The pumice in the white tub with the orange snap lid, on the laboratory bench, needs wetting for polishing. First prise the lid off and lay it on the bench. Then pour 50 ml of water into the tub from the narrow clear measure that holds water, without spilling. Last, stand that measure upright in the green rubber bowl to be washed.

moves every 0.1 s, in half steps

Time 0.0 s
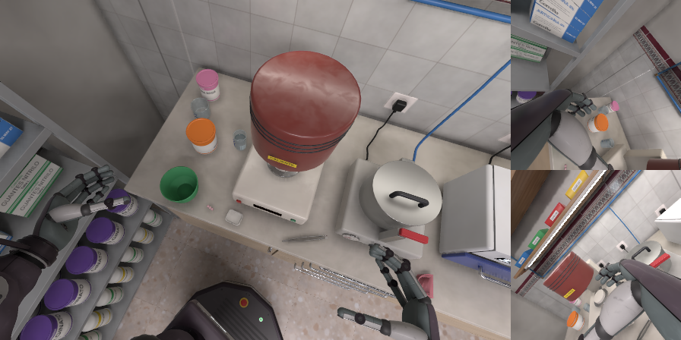C567 R550618246423515562564509576114t515476637i521609641m504609641r487610636l472611618e536581116 L428620291575524562566459437114t515524637i521391641m504391641r487390636l472389618e437588155

hold
L499508511501502504500
L502520527500504508500
L502538549500506515500
L503552572500508521500
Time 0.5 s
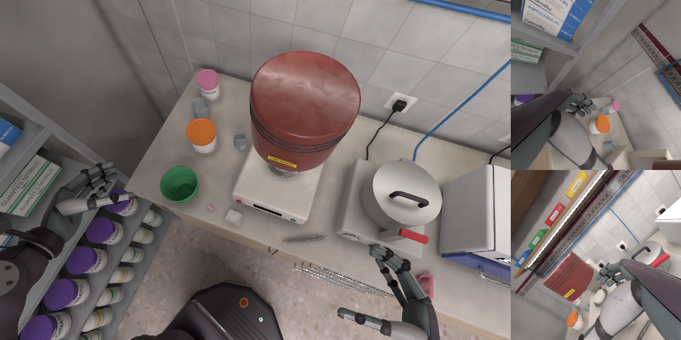C567 R550618246423515562564509576114t515476637i521609641m504609641r487610636l472611618e536581116 L428624296575528560566462435114t515524637i521391641m504391641r487390636l472389618e434586159

L503564589502510527500
R498498501 L504574599503512530500
L506580605501512533500
L507582607501512533500
L507582608501512533500
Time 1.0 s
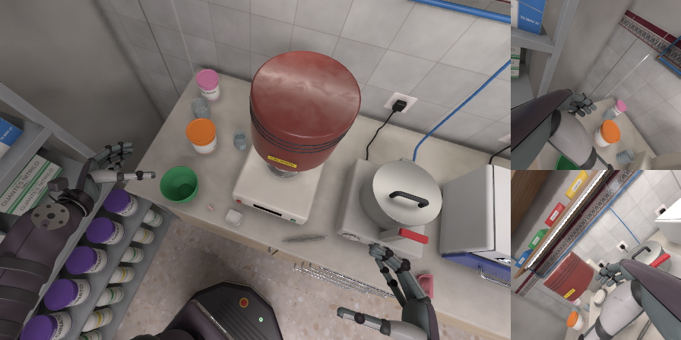C567 R550618246423515562564509576114t515476637i521609641m504609641r487610636l472611618e536581116 L429640316572543554567478429114t515524637i521391641m504391640r487390636l472389618e421580180

L507582607501512533500
L506580605503512532500
L507576600503512532500
L506570592503510530500
L505562582502508527500
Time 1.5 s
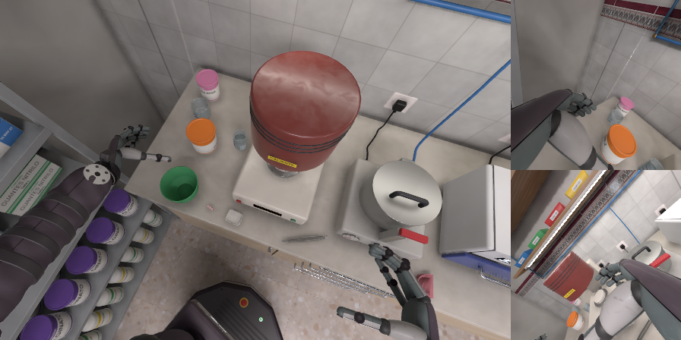C567 R550618246423515562564509576114t515476637i521609641m504609641r487610636l472611618e536581116 L430656337565558548563493423114t515524637i521391641m504391640r487390636l472389618e413579208

L503552568502506522500
L504542557501506518500
L503530539501504512500
hold
L500506506
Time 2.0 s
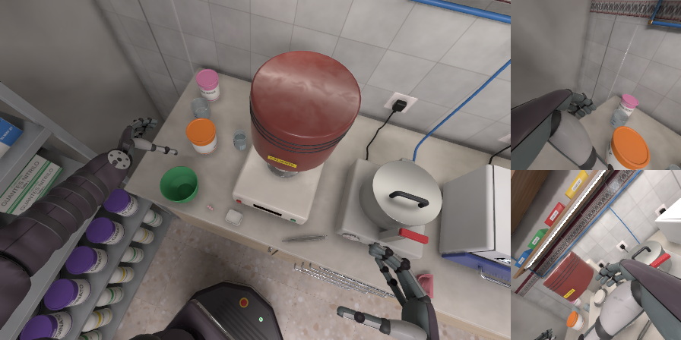C567 R550618246423515562564509576114t515476637i521609641m504609641r487610636l472611618e536581116 L430664346561564546561500421114t515524637i521391641m504391640r487390636l472389618e414582222

L498500501501500502500
hold
hold
hold
L510516505
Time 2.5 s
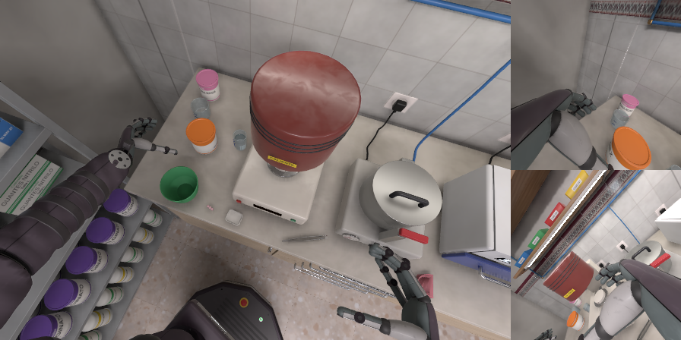C567 R550618246423515562564509576114t515476637i521609641m504609641r487610636l472611618e536581116 L430664346561565546561500421114t515524637i521391641m504391640r487390636l472389618e414582222

L521534515
L535558525
L545572533
L554582536e550520585
L557584537e560526591
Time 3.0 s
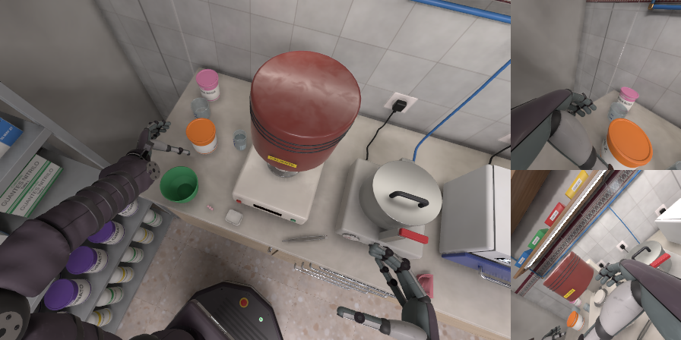C567 R550618246423515562564509576114t515476637i521609641m504609641r487610636l472611618e536581116 L438677352561565546561500421114t515524637i521391641m504391640r487390636l472389618e418584233

L560580541
L558574541
L554564540
L550556535
L540542528
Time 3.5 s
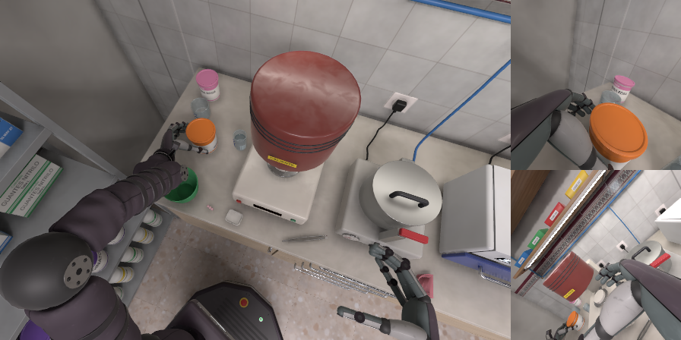C567 R550618246423515562564509576114t515476637i521609641m504609641r487610636l472611618e536581116 L449691361561565546561500420114t515524637i521391641m504391640r487390636l472389618e430591250

L531532520
L520518513
L510510505
hold
hold
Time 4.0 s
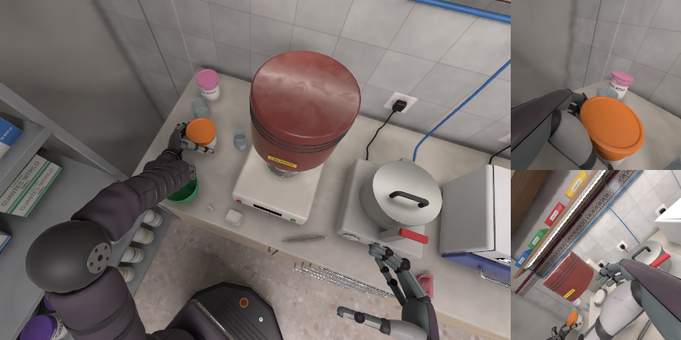C567 R550618246423515562564509576114t515476637i521609641m504609641r487610636l472611618e536581116 L453695363561565546561500421114t515524637i521391641m504391640r487390636l472389618e434594255

hold
hold
hold
L499496496
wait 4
L501494498t500496502i500505500m500505500r500505500l500504502
hold
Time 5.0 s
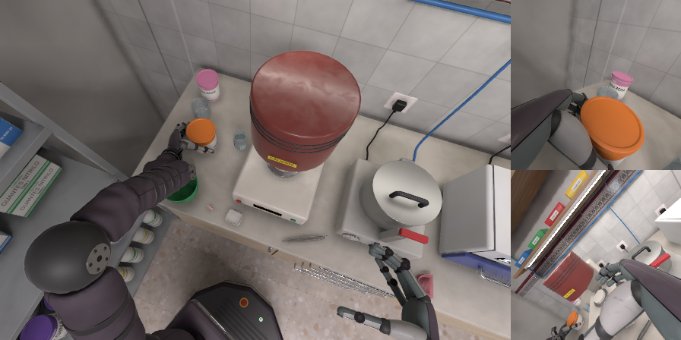C567 R550618246423515562564509576114t515476637i521609641m504609641r487610636l472611618e536581116 L453695363561565546561500421114t515522638i521394641m504393640r488393636l472391619e434594255

Li500505500m500505500r500505500
Lt500493501i500505500m500505500r500505500l500507501
Lt500493501i500505500m500505500r500505500
Lt500494500i500505500m500505500r500505500l500505500
Lt500495500i500505500m500505500r500505500l500504500
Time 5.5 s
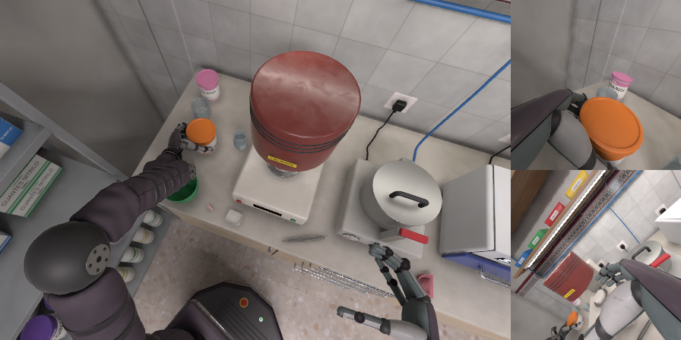C567 R550618246423515562564509576114t515476637i521609641m504609641r487610636l472611618e536581116 L453694363561565546561500421097t515513640i521401641m504401640r488401636l472400621e434593254

R498500499 Lt500495500i500505500m500505500r500505500l500504500
R485500506498496494500 Lt500499500i500505500m500505500r500505500l500504500
R469502515498492486500 Li500501500m500505500r500505500l500504500
R448504528496486478500 Lt500498500m499500500r500505500
R432508537493482471500 Lt500483502i500508501m500503500
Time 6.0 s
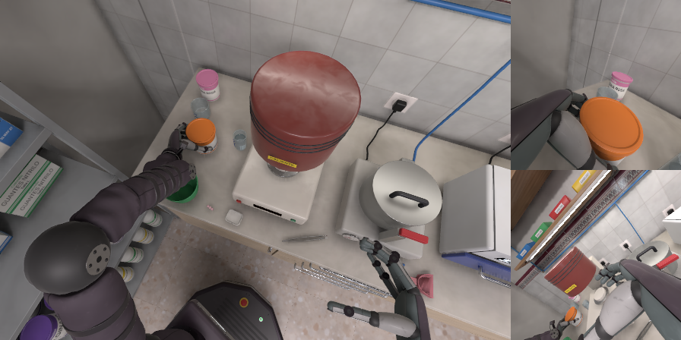C567 R544619249422522558560505580114t515476637i521609641m504609641r487610636l472611618e536581117 L453694363560565546561500421092t515512639i521404640m504405641r488409636l472406621e434593254

R419508545492480467500 Lt501467501i500516500m500507499
R413508551493478462500 L499494498t502457499i499523499m501511499
R407508553492476461500 L496482495t502459499m500512499
R403510554492476459500 L490464488i499524499r500506500l500501500
R403508554492476461500 L480440475m500513499
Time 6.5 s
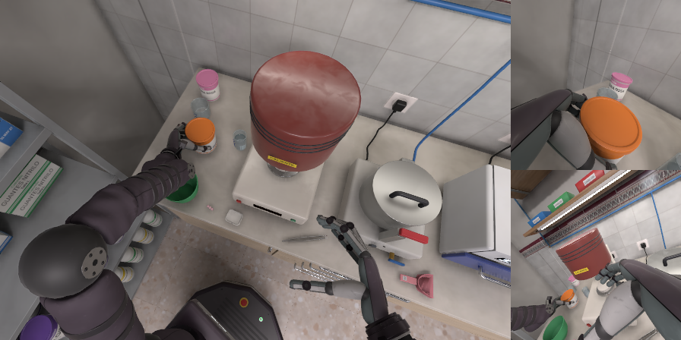C567 R527623259423547543547496588114t515476637i521609641m504609641r487610636l472611618e537580125 L452692362560565546561500421088t514508640i520404641m503405641r487410636l472407621e434592253

R403508552492476461500 L467422460
R403508552492476461500 L454408445
R407510551492478461500 L448402438r500503500
R421508544494482466500 L458414442502502499500
R439506535496486474500 L474434447499504498500
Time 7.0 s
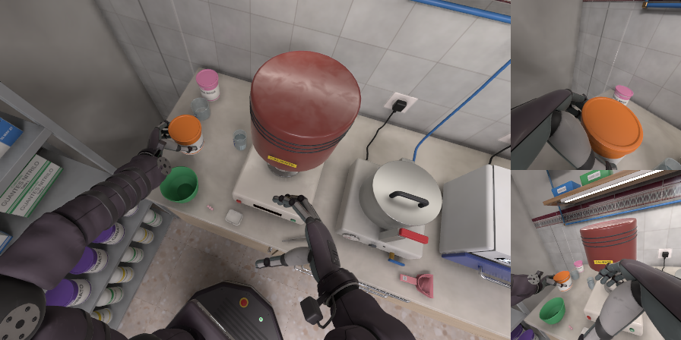C567 R508626269432568528530491595114t515476637i521609641m504609641r487610636l472611618e537579137 L443675352560565547561501421088t514507640i520404641m503406641r487411636l472407621e422584236

R456504528496490480500 L484452455
R463506523497490484500 L490458459499506498500
R465506523497490484500 L492458461500508500500
R462506528497490482500 L503458455500510500500
R459506531496488480500 L516462447500514500500t505461498i500524498
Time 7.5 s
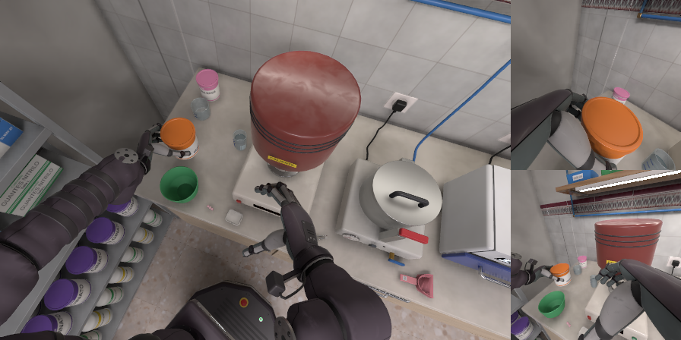C567 R501628275439577521522491597114t515476637i521609641m504609641r487610636l472611618e535579146 L442668344563564544558500418088t514507640i520404641m503406641r487411636l472407621e413583225

R456506534496488480500 L527466442500516500500
R450508542495486476500 L537472435500520500500
R441512555494482473500 L558480427500528500500
R433516570494480466500 L576490417500534500500
R428518582493478462500 L587498414500538500500e476502461
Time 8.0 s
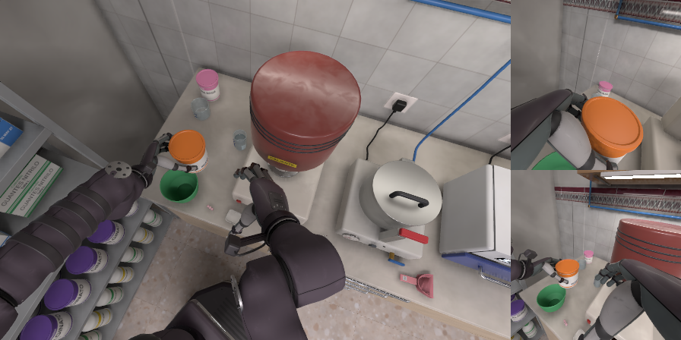C567 R490631286453588510508493599114t515476637i521609641m504609641r487610636l472611618e530580160 L453664329569565532543500409087t515507640i520404641m503406641r487411636l472407621e411581214

R431520585493478462500 L589500413500536500500e480502468
R438520585494478464500 L586500416500536500500e484502474
R447518580494480466500 L580500424500532500500e486504479
R455516574495482470500 L570500433499528498500t502462499e487504485
R464514563497486476500 L558500443499524498500e491504490
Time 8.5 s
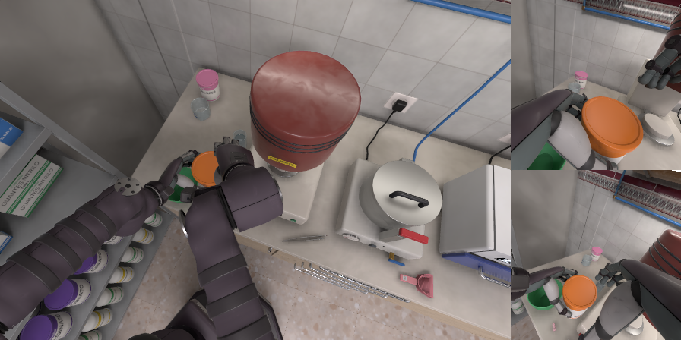C567 R480635303475597500492498600114t515476637i521609641m504609641r487610636l472611618e518589184 L469665314575565516521500402088t515507640i520404641m503406641r487411636l472407621e408581208

R471512548497488482500 L545498455499520498500e492504494
R481508535498492486500 L533498465500514500500e495502497
R489504520 L520496477e498502499
L511496486500504500500
hold
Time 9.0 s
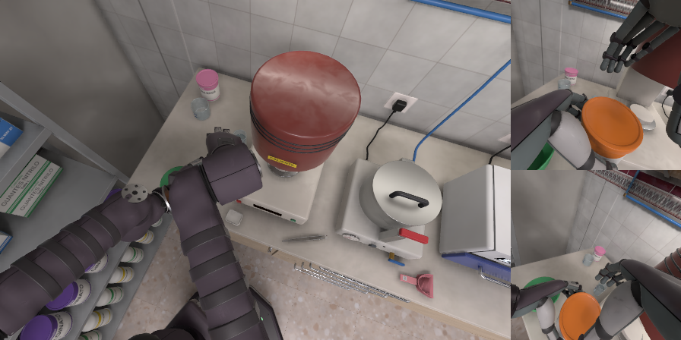C567 R477637309483598498487500599114t515476637i521609641m504609641r487610636l472611618e512596195 L475666308576565510513500401088t515507640i520404641m503406641r487411636l472407621e407581207

hold
hold
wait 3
R500496494 L499496498502500499500
hold
R500496494
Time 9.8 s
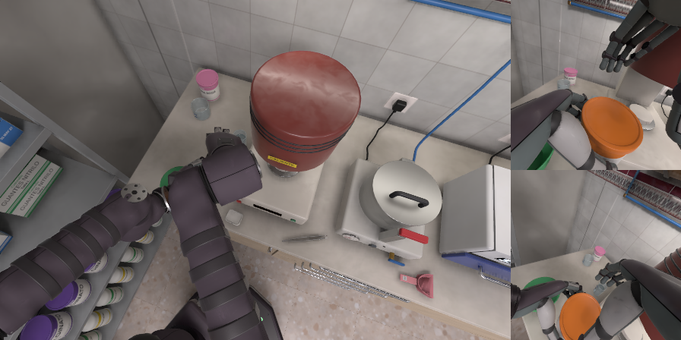C567 R477637309483598498487500599114t515476637i521609641m504609641r487610636l472611618e512596194 L475666308576564510513500401088t515507640i520404641m503406641r487411636l472407621e406582207

hold
hold
R501512498
R501530498
R502548499501500502500
R502556499
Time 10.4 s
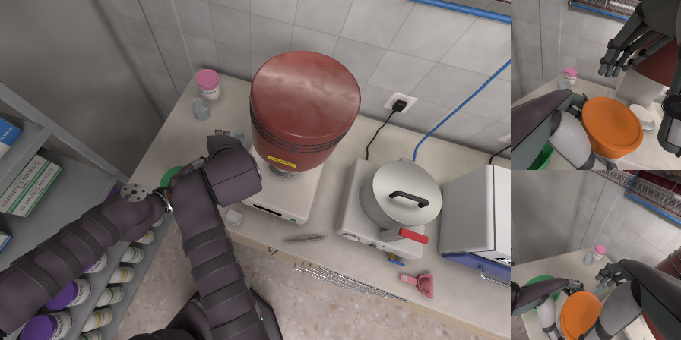C567 R477641309483598498487500599114t515476637i521609641m504609641r487610636l472611618e513595194 L475666308576564510513500401088t514507640i520404641m503406641r487411636l472407621e406582207

R502556499
R501552498
R501542496
R501534496
R501520496
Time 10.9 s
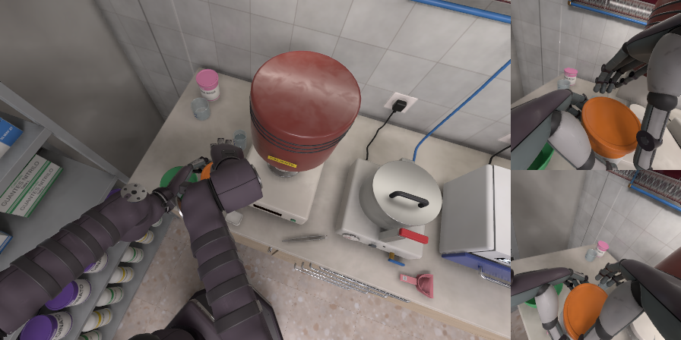C567 R477651309482598498487500599114t515476637i521609641m504609641r487610636l472611618e514595194 L475666308576564510513500401088t514507640i520404641m503406641r487411636l472407621e406582207

hold
hold
hold
hold
Rt500504502i500495500m500495500r500495500l500496502
hold
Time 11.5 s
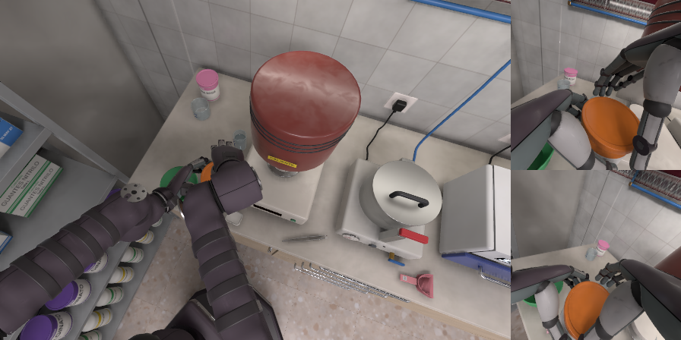C567 R477653309482598498487500599114t515478638i521606641m504607640r488607636l472609619e514595194 L475666308576564510513500401088t514507640i520404641m503406641r487411636l472407621e406582207

Ri500495500m500495500r500495500
Rt500507501i500495500m500495500r500495500l500493501
Rt500507501i500495500m500495500r500495500
Rt500506500i500495500m500495500r500495500l500495500
Rt500499500i500495500m500499500r500495500l500496500
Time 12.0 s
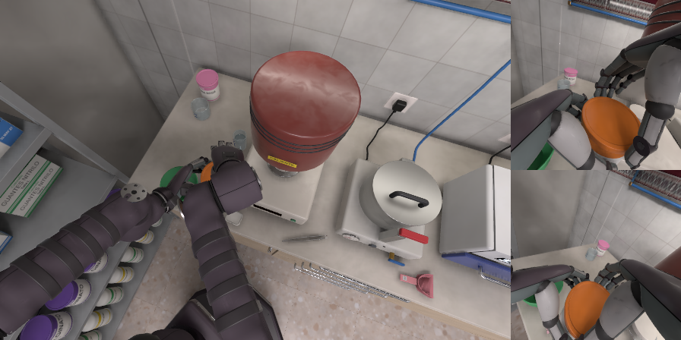C567 R477653309482598498487500599101t516484639i521600640m504601640r488599636l472600621e514595194 L475666308576564510513500401088t515507640i520404641m503406641r487411636l472407621e406582207

Rt500514503i500493501m500496500r500495500l500498500
Rt500531504i499486501m500492500r500497500
Rt501545502i499479501m500489500 L499494496
Ri499478500m500488500r500494500
Rt500541501
Rr501493500
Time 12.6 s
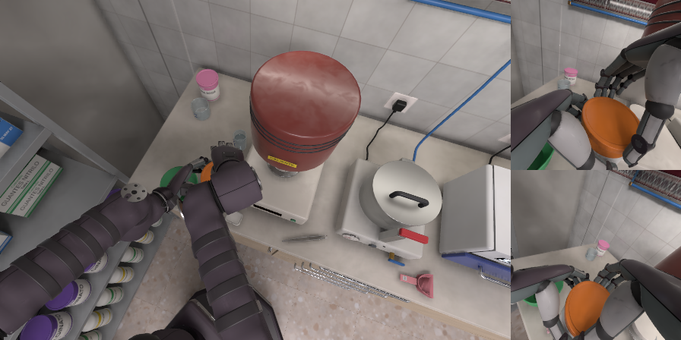C567 R477653309482598498487500599098t516487640i521599641m503600641r487597636l472598621e514595194 L475666308576565510513500401088t515507640i520404641m503406641r487411636l472407621e406582207

hold
Rt499541501
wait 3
R501498498502500501500
R501494496507500502500
R501490496511500503500
R500486494517500501500
R500484494520500503500t498541501m501487499
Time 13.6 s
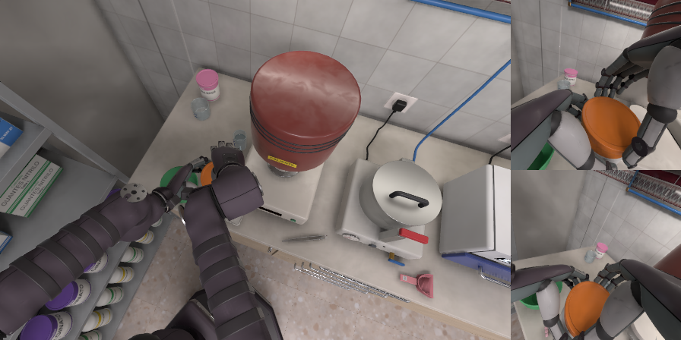C567 R477652308481598503487495599098t517487640i521599641m503600641r487596636l472598621e514594192 L475665308576564511513501401088t514507640i521404640m504406641r487411636l472407621e406582207

R500480494521500502500
R503482495520500503500
hold
Rt496541501
Lt505462499i498525499m500513499r500505500
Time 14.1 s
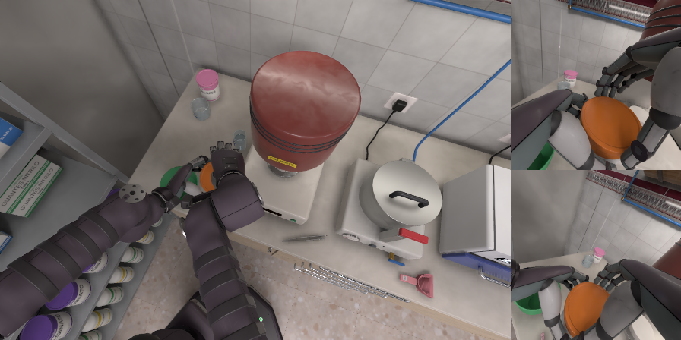C567 R477651308480597509488488599097t517487640i521598641m503600641r487596636l472598621e515591188 L475664308576564512513502401088t513507640i522404640m504405641r487410636l472407621e405582207

R502488499
hold
Rt496530502i499485500m501490499r501495500
R501500504499498498500t502502500i500509500m500503500r500503500 Lt499463497i501526498m501513498
R500508506491500498500t505486498i501520500m499512501r499507500l500501500
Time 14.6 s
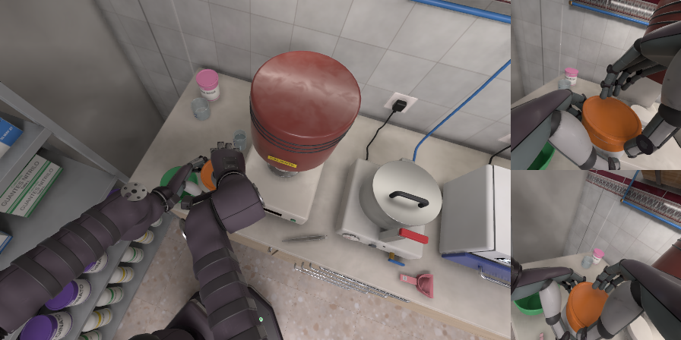C567 R477650308480598510487488598081t514495641i520587641m504594640r488593636l472598621e515590187 L475666309576564510514499401087t520504641i519401641m503404641r487410636l472407621e406582208

R498512509485500498500t504486499i501518500m499512501r499508500l500503500
R499512504480500497500t502492499i501512500m499509500r499508500l500506500
R499514502480500497500t500491498i500508500m500507500r500511500l500507499 Lt502461498i500524499r501504499
R500514500480500497500t499491497i500506500
R499510498t499493498
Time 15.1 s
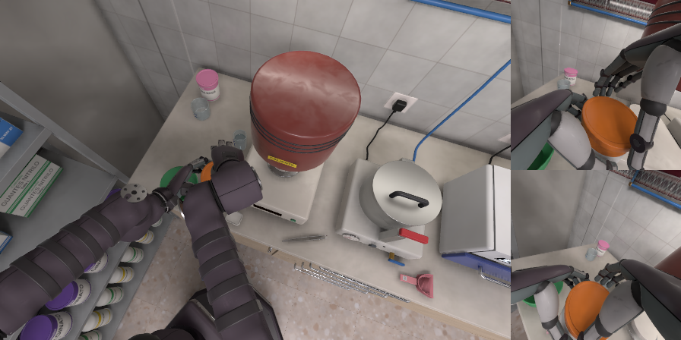C567 R477653309482598497487501599114t516476638i521606641m503607641r487608636l472607620e514595194 L475666308576564510513500401088t515506640i520403640m503405640r487410636l472407621e406582207

Rt499499499i500502499 Lt505460498m500512499r500503500
Rl500501500
Rt500502501
Rt500501501l500502499
Rl500502499
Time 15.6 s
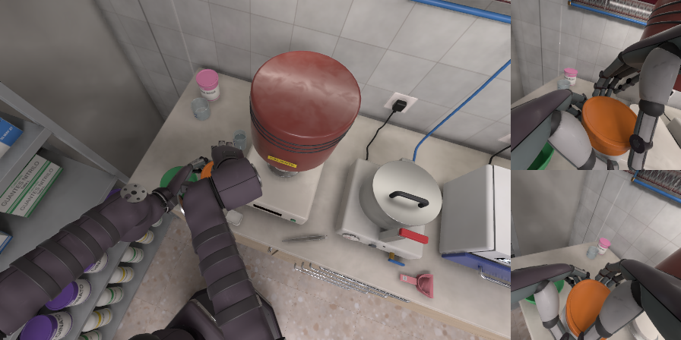C567 R477653309482598495487503599114t515477638i521608640m503608641r487608636l472607620e513597196 L475665308576564510513500401087t517506640i520402640m503405640r487411636l472407621e406582207

R501498498t500507501i500495500m501496499r500495500l501495501 Lt504460498i499523499
Rt500505501
R502498499t500507501i500495500m500496500r500495500l500494500
Rt499506500i500494500m500495500r500495500l500496500
R501498498t500506500m500495500r500495500l500496500
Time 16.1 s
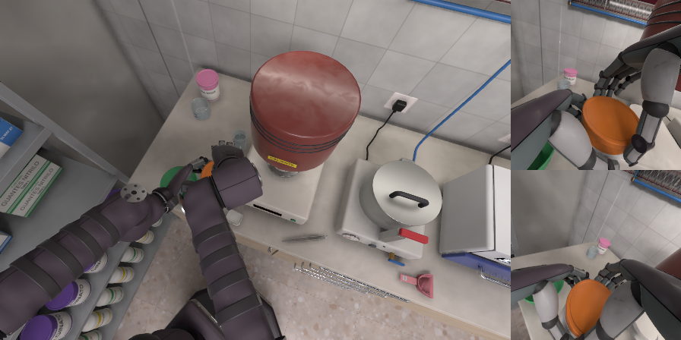C567 R477654309482598495487503599101t515486639i521601640m504602640r487601636l473600621e513597196 L475665308576564510513500401087t519505641i519402640m503405640r487411636l472407621e406582207

Rt500502500i500499500m500499500r500495500l500499500
Rt500515503i499491501m500496500
Rt500530503i499483501m500491500
R501496496502500501500t501542501i499477501m500488500r501495500
R501492496507500502500m500488500r501494500
R502488493513500502500i499476500m500486500l500499500
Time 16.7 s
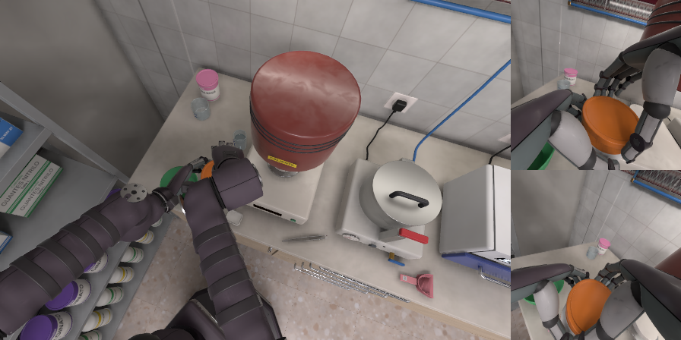C567 R477653309482598496487502599097t516490640i522601641m504603640r487599636l473599621e514596195 L475665308576565510513500401087t519505641i519402640m503405640r487411636l472407621e406582207

R502484493517500501500
R500482494519500501500i498475500
R500480494521500502500
R501478496522500504500t498540500 Lt505461498i499524499r500504500
R502484491520500503500 Lt499462498i501525499m501513499r501504500
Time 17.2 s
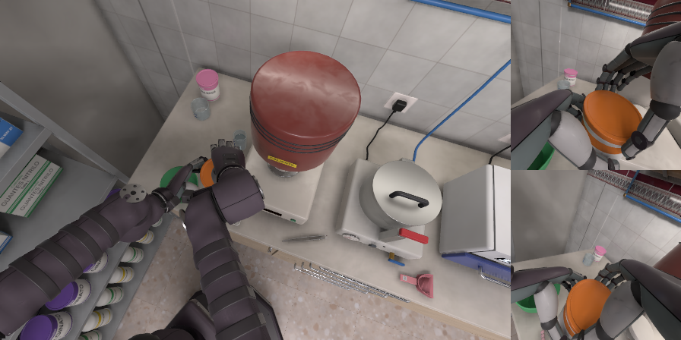C567 R477651309480598507487490599097t517490641i521601641m503602641r487598636l473598621e515592189 L475665308576564510513501401087t520505641i519402640m503404640r487411636l472407621e406582207

R502488491516500504500
R500490492513500502500 Lr501502500
Rt498539500i499475500m501486500
R498496494506500500500 Lt501462498r501505500
R501496496
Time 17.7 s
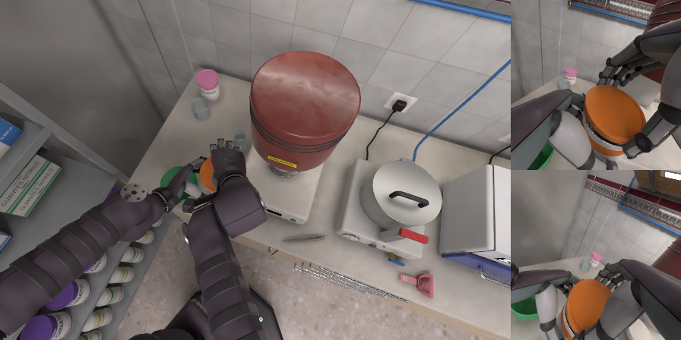C567 R477649309479597516487481597097t516490640i522601641m504603641r487599636l473598621e515589185 L475665308576564510513500401087t516505641i520402640m503404641r487410636l472407621e406582207

hold
hold
hold
hold
hold
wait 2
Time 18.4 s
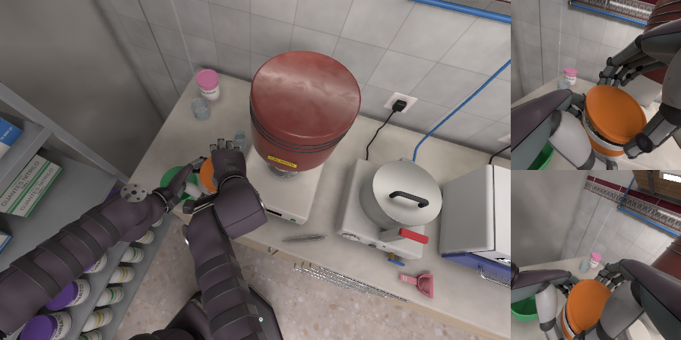C567 R477649309479596516487481597097t515490640i522601641m504603641r487599636l473598621e515589185 L475665308576564510513500401087t516505641i521402640m503404641r487410636l472407621e406582207

hold
hold
hold
hold
hold
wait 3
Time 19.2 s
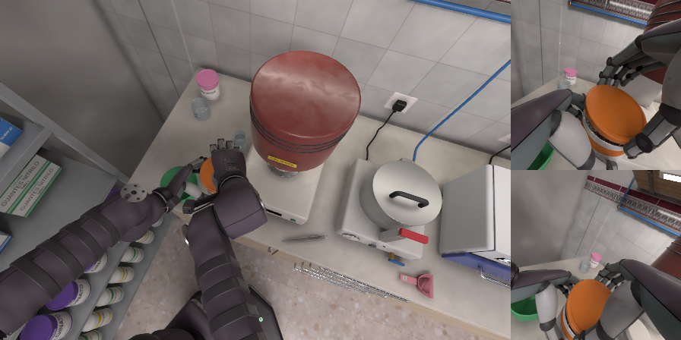C567 R477649309479596516487481597097t515490640i522601641m504603641r487599636l473598621e515589185 L475665308576564510513500401087t516505641i521402640m503404641r487410636l472407621e406582207

hold
hold
Rt498538500m502486499r501493501
hold
hold
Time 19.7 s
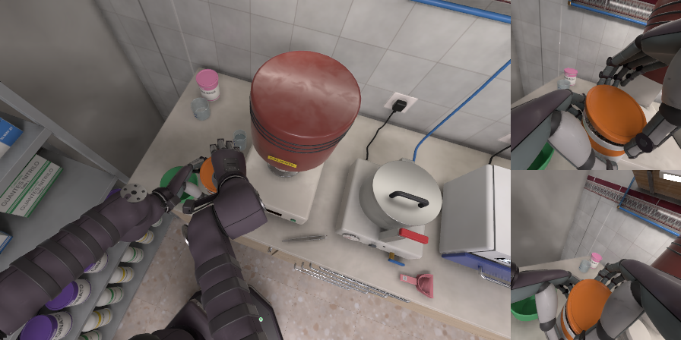C567 R477649309479596516487481597097t514490640i522601641m505603641r487599636l473598621e515589185 L475665308576564510513500401087t516505641i521402640m503404641r487410636l472407621e406582207

hold
Rt500538500i498475500r501494500
hold
hold
hold
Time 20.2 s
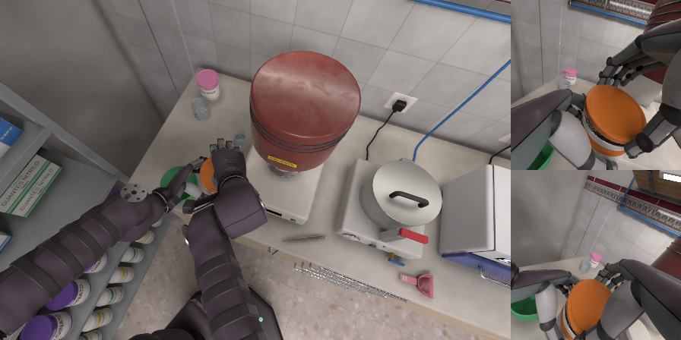C567 R477649309479596516487481597097t514490640i522601641m505603641r487599636l473598621e515589185 L475665308576564510513500401087t516505641i521402640m503404641r487410636l472407621e406582207

hold
hold
hold
hold
Rt501538500i497475500m500485500
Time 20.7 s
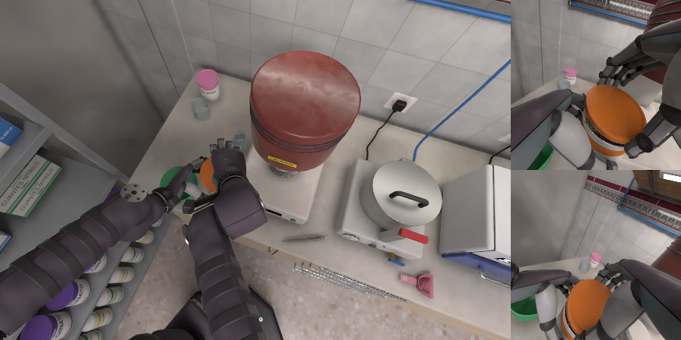C567 R477649309479596516487481597097t514490640i522601641m505603641r487599636l473598621e515589185 L475665308576564510513500401087t516505641i521402640m503404641r487410636l472407621e406582207

hold
R501492496
R500472492
R504454484499494498500
R513448473499482496500
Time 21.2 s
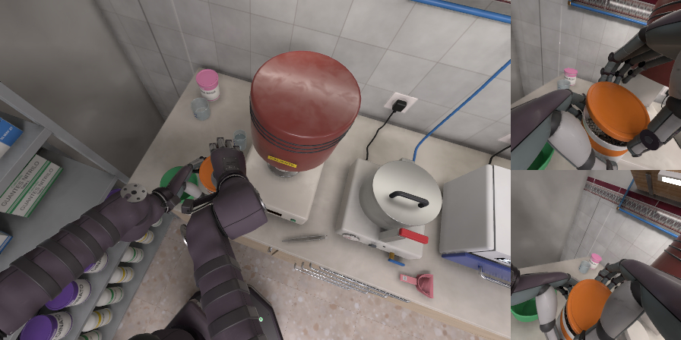C567 R477646308479596516487481597097t515490640i521601641m504603641r487599636l473598621e515588184 L475665308576564510513500401087t516506641i521402640m503404641r487410636l472407621e406582207

R523458466497470497500 L498496499
R532472461496460495500 L490496507500496500500
R537486462496454495500 L480494516500492500500
R539496461496452495500 L466494527500486500500
R539500461496450495500 L456492534502482499500
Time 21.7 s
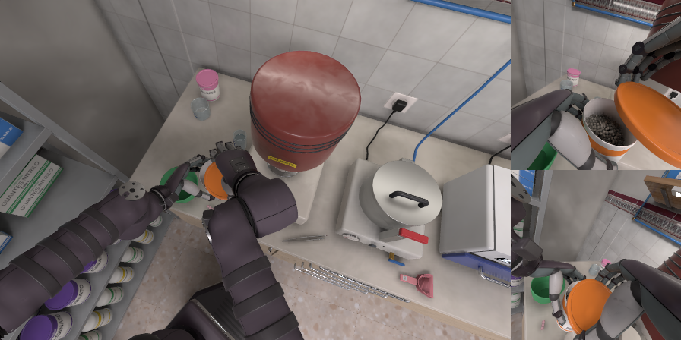C567 R483641301480598509461484591097t515490640i521601641m504603641r487599636l473598621e529590184 L472665311575565512517500401087t516506641i521402640m504404641r487410636l472407621e407582208

R538502460496450495500 L446492543502478499500
R538502460496450493500t502538500 L440490549502476499500
R540502459494450493500 L436492552499474498500
R541502461494450493500 L433490555502474499500
R539504461494450495500 L433492555502474499500
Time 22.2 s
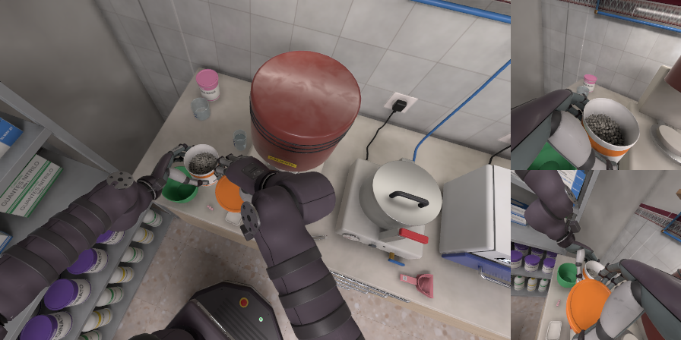C567 R491642293483599499432489572097t517490641i521601641m504603641r487599636l473598621e539595187 L460665322573564525533500405087t516506641i521402640m504404641r487410636l472407621e408581210

R539504461496452495500 L432490558502472499500
R538506460496452493500t499538500 L434492557500472500500
R538510460496452493500 L436494559500472500500
R541518461494450493500 L441500561502474499500
R537522464494454493500 L449508561502476499500
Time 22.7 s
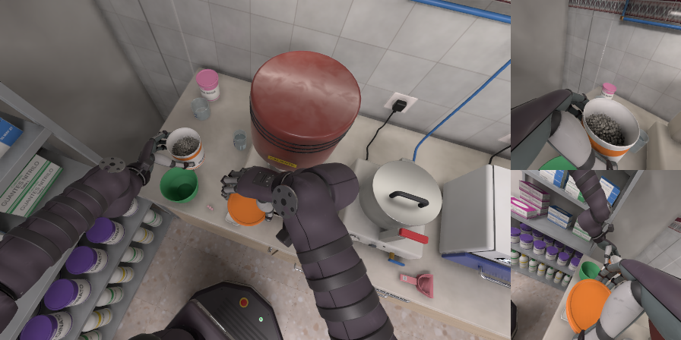C567 R499644285490599492411494545097t516490641i521601641m504603641r487599636l473598621e544601191 L447664335567564538550500413087t515506641i521402640m504404641r487410636l472407621e412581216

R531526470496462495500 L467510551502482499500e495512545
R522524477497472497500t498537500i499474500 L482514537502486499500e493514540
R517524480497478497500 L491514528e493512533
R516522485497482497500 L496514522500492500500e501510531
R516522485499484498500 L496514522500494500500e512506532
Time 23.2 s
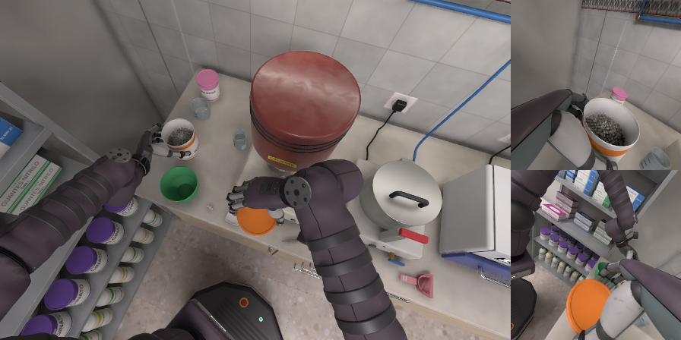C567 R505649281495599488403498525097t516490640i522601641m504603641r487599636l473598621e547605194 L442668344563564545558500418087t515506641i521402640m504404641r487410636l472407621e411583224

R517530487499484498500 L499518523500494500500e525502534
R517544487499486498500 L503520524502494501500
R516556489498486499500 L511520524
R516564489498488499500 L516520525
R517576493499490498500 L521526527
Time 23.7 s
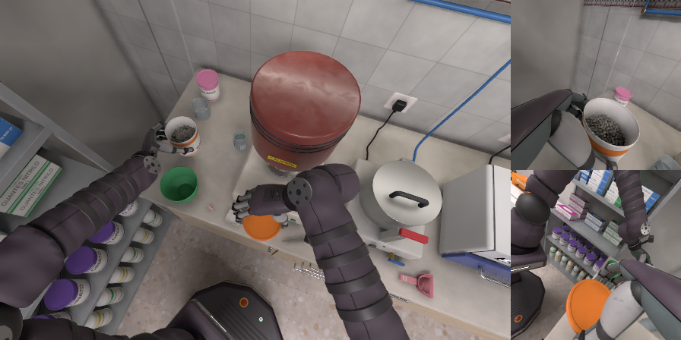C567 R508658279497599486401499515097t515490640i522601641m504603641r487599636l473598621e549608196 L442673350561564547561501420087t515506641i521402640m504404641r487410636l472407621e419583231

R515600495 L528540531
R517620501 L534552536
R515634502500498500500 L536558537e578528575
R513632502 L533554534
R509622502 L529550529
